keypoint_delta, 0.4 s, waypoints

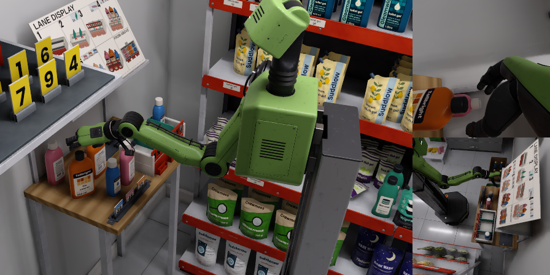R -338 1046 1383, -38 74 55, -91 -19 -38, 60, tips 15 10 124, 24 84 125, 6 85 125, -10 40 66. Base. Camera 2125, 4 58 81, 100 -7 0

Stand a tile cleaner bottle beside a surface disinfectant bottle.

R486500495509505498500505495t500500500i500500500m500500500r500500499 B500500500
